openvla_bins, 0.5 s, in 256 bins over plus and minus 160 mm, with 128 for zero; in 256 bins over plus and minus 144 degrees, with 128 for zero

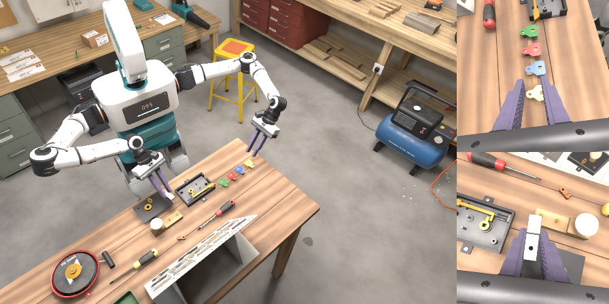R -263 170 1311, 39 81 44, -63 58 -51, 21. L 107 0 1452, -41 81 41, -65 -58 49, 27. Base. Camera 2103, 0 -64 -77

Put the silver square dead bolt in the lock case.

167 80 178 128 102 97 23 128 128 128 128 128 128 55 128 128 128
